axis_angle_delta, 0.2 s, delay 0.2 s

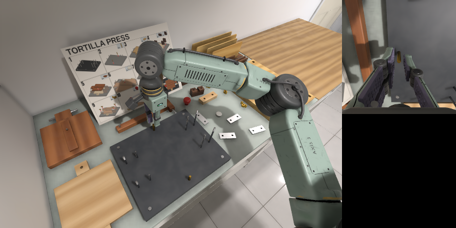R 760 56 965, 0 0 -100, -100 9 0, 16. Base. Camera 451 248 1444, 48 -41 -78, -63 -78 3

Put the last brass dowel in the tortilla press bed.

position: 0.0 0.0 0.0; gripper: 0.0
